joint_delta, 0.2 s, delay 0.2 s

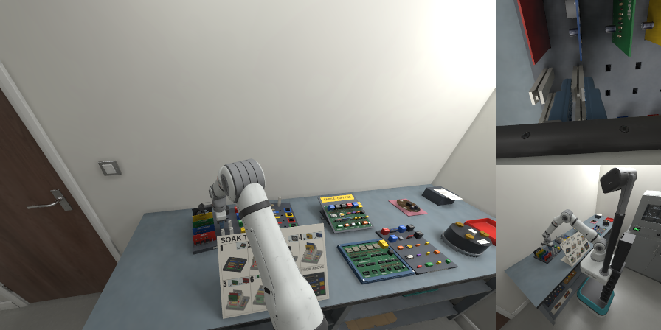R joints -18 47 89 0 44 -80, 635 182 83, 0 0 -100, 99 14 0, 13. Torso joints 583. Base. Camera 14 136 791, 86 -13 -49, -15 -99 0

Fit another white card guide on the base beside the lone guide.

R501485501500514499487 B500500500
